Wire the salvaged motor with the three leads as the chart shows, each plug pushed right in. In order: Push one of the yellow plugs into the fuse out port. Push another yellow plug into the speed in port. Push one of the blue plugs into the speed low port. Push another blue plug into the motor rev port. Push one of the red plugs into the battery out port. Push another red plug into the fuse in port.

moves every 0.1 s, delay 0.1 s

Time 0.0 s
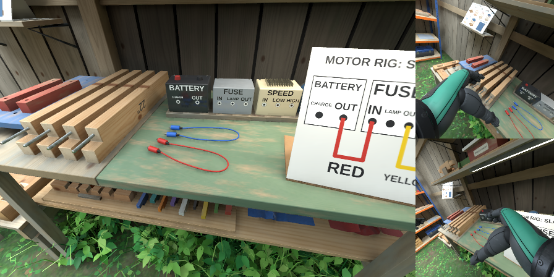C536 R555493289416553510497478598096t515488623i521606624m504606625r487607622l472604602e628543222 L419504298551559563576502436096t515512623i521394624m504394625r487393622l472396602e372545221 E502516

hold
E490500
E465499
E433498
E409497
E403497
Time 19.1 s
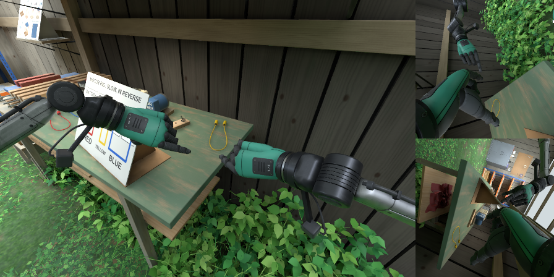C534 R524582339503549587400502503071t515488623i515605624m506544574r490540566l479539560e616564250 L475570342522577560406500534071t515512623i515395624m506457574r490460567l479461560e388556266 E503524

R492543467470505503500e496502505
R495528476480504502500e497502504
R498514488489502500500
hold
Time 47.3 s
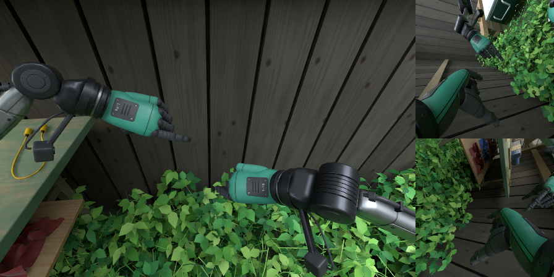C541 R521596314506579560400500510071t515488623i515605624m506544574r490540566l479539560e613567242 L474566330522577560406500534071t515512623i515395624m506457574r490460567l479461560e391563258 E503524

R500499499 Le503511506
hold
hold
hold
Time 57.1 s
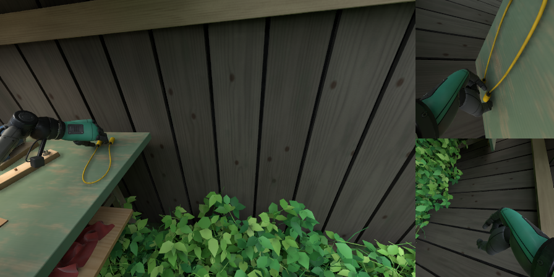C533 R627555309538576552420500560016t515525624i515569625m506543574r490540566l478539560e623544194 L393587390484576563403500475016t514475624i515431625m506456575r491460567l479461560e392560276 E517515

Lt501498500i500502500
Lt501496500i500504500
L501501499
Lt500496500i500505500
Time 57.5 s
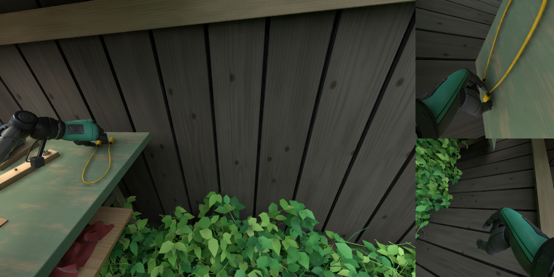C533 R627555309538576552420500560016t515525624i515569625m506543574r490540566l478539560e623544194 L393587390484576563403500475014t514474624i515433625m506456574r491460567l479461560e392560276 E517515

Lt501496500i501505500
Lt501496500i501505500
Lt501496500i501506500
L499501500i501506500
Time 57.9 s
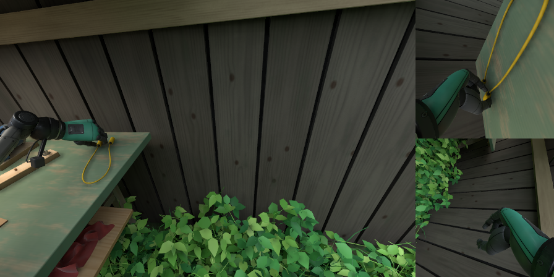C533 R627555309538576552420500560016t515525624i515569625m506543574r490540566l478539560e623544194 L393587390484576563403500475008t515469624i515436626m506456574r491460567l479461560e391560276 E517515

Lt500497500i501507499
Lt500496500i501508499
Lt500498499i501506498r500500499
Lt501493498i502511497m500500498r500500498l500500498
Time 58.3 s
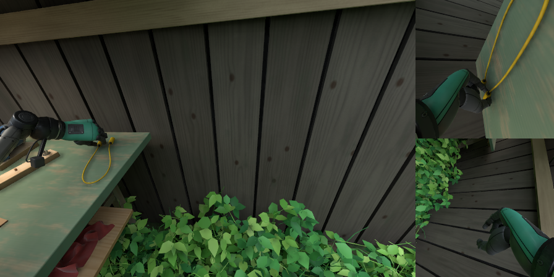C533 R627555309538576552420500560016t515525624i515569625m506543574r490540566l478539560e623544194 L393587390484576563403500475004t515468625i515440626m506456575r491460566l479461560e391560276 E517515

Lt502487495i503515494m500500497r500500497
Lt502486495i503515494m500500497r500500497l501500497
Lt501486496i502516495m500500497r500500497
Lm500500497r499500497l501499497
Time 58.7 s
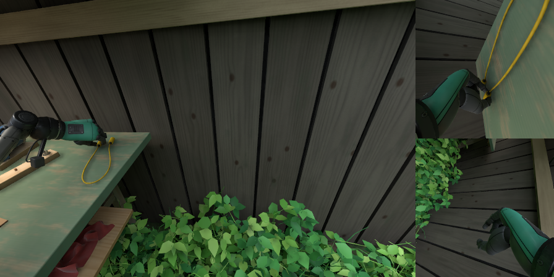C533 R627555309538576552420500560016t515525624i515569625m506543574r490540566l478539560e623544194 L393587390484576563403500475003t515467624i516441626m506456571r491460563l479461557e391560276 E517515

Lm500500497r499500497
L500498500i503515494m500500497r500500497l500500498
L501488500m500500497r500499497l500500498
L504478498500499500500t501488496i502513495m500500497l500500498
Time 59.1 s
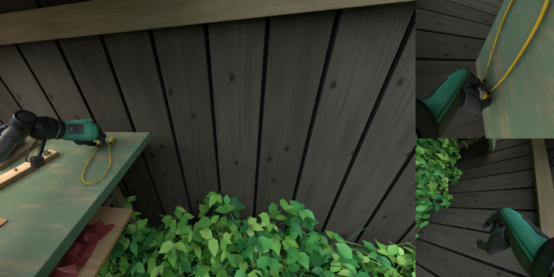C533 R627555309538576552420500560016t515525624i515569625m506543574r490540566l478539560e624544194 L393585390484577562403500475003t515467624i516442626m507456567r490460559l479460554e391560276 E517515

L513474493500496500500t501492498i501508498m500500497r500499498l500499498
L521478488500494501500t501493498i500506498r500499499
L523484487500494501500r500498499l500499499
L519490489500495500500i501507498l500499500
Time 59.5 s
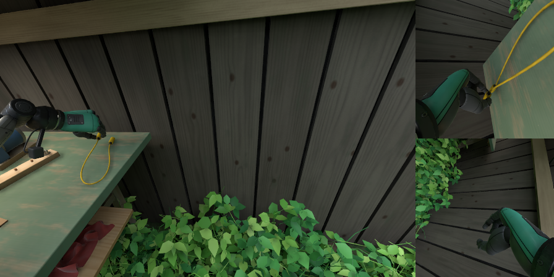C533 R627555309538576552420500560016t515525624i515569625m506543574r490540566l478539560e624544194 L399577386480576562405499469004t515468624i516441626m507456565r490459557l479459552e388558272 E517515

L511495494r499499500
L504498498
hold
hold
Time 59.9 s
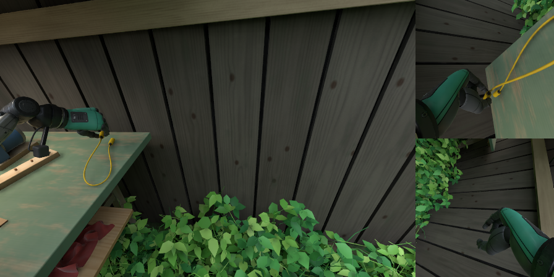C533 R627555309538576552420500560016t515525624i515569625m506543574r490540566l478539560e624544194 L403575384478576561406500466004t515468624i516441626m507456564r490457557l478459552e385557269 E517515

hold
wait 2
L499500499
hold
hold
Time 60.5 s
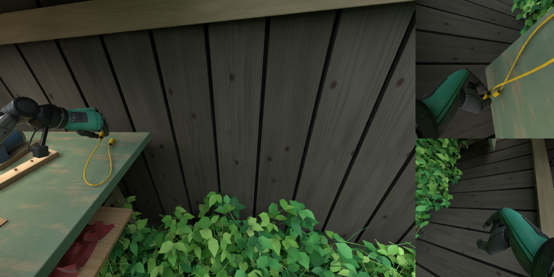C533 R627555309538576552420500560016t515525624i515569625m506543574r490540566l478539560e624544194 L403575384478576561406500466004t515468624i516441626m507456564r489457557l478459552e385557269 E517515

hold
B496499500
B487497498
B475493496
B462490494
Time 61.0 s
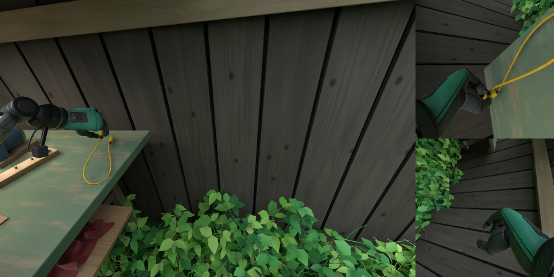C533 R627555309538577551420500560016t515525624i515569625m506543574r490540566l478539560e624544193 L403576383478577560406500466004t515468624i516441626m507456564r489457557l478459552e385556267 E517516

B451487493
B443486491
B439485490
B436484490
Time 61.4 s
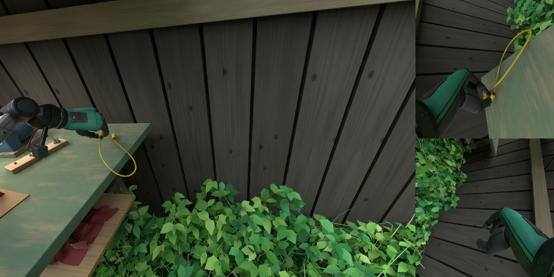C533 R627555309538576552420500560016t515525624i515569625m506543574r490540566l478539560e624544198 L403575384478576561406500466004t515467624i516441626m507456564r489457557l478459552e385557271 E517516

B437484491
B441485491
B448487492
B457489493
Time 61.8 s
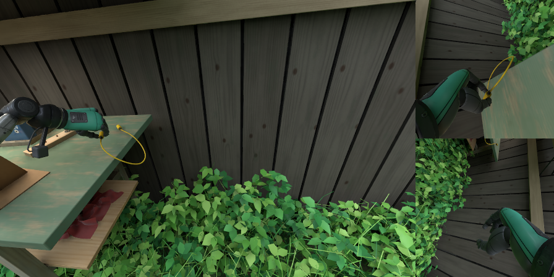C533 R627555309538576552420500560016t515525624i515569625m506543574r490540566l478539560e624544198 L403575384478576561406500466004t515467624i516441626m507456564r489457557l478459552e385557272 E517515

B469492495
B482495497
L500502503499500500500
hold
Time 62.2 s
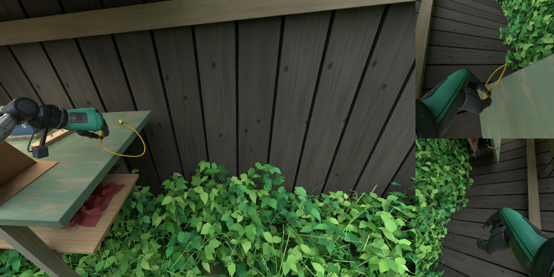C533 R627555310538576552420500560016t515525624i515569625m506543574r490540566l478539560e623544195 L403575384478576561406500466004t515467624i516441626m507456564r489457557l478459552e385557270 E517515

hold
hold
hold
hold
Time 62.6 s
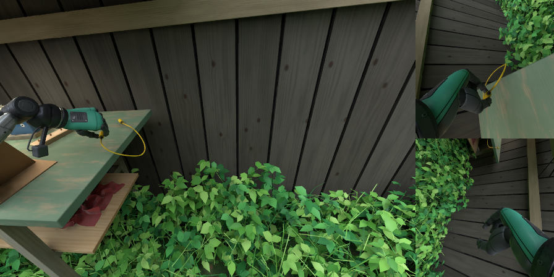C533 R627555309538576552420500560016t515525624i515569625m506543574r490540566l478539560e624544194 L403575384478577560406500466004t515467624i516441626m507456564r489457557l478459552e385557269 E517516

hold
hold
hold
hold
hold
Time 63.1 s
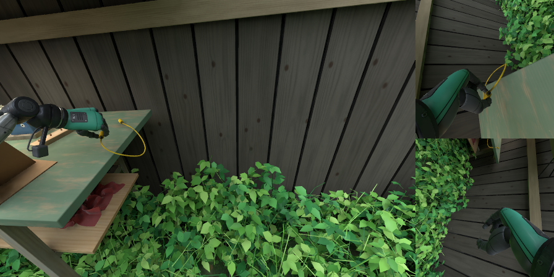C533 R627555309538576552420500560016t515525624i515569625m506543574r490540566l478539560e624544194 L403575384478577560406500466004t515467624i516441626m507456564r489457557l478459552e385557269 E517515

R500500500 L500500500t502493498i501507498m500500501r500500501
hold
L501500500
L502499500 B500500501
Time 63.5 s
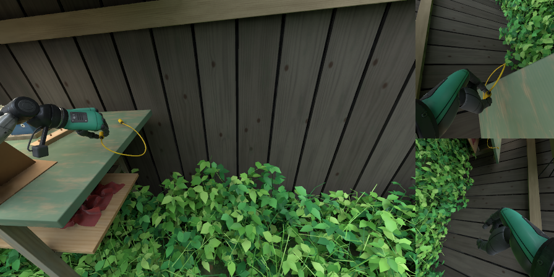C533 R627555309538576552420500560016t515525624i515569625m506543574r490540566l478539560e624544194 L403575384478577560406500466004t516467624i516441626m507456565r490457558l478459552e385557269 E517515

L503499500 B501500502
L504500500500501500500 B502501503
L506500500 B502501504
L507500501500501500500 B502501505
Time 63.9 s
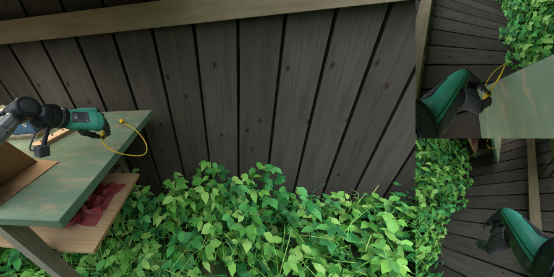C533 R627555309538576552420500560016t515525624i515569625m506543574r490540566l478539560e623544194 L405575384479577561406500467004t516467624i516441626m507456565r490457558l478459552e385557269 E517515

L508499500500501500500 B503501507
L511499500500502500500 B504501508
L512500501500502500500 B504501509
L513501501500502500500 B504502509
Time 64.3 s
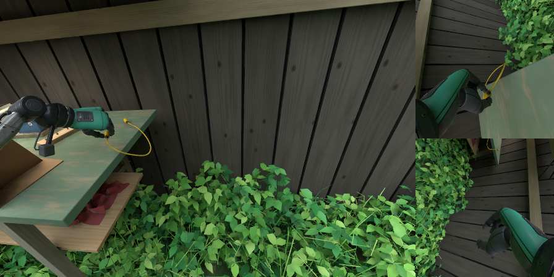C533 R627555309538576552420500560016t515525624i515569625m506543574r490540566l478539560e624544194 L409575384480577561405499469004t516467624i516441626m507456565r490457558l478459552e386558270 E517515

L514500500500502500500 B505502510
L515500500500503500500 B506502512
L517500501500503500500t499493498 B506502513
L519500501500503499500 B506502514
